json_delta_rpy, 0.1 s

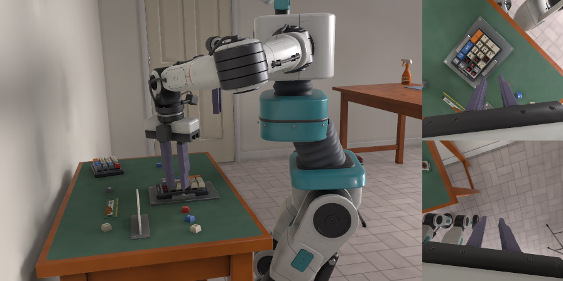R 327 -411 913, 0 0 -100, -9 -100 0, 33. L 329 288 841, -3 -9 -100, -94 34 -1, 31. Base. Camera 71 1297 1181, 16 -96 -22, -99 -16 -4

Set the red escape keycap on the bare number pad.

{"left": {"position": {"x": -6.4, "y": 9.2, "z": -3.9}, "rotation": {"roll": -0.8, "pitch": 0.1, "yaw": 6.6}}}
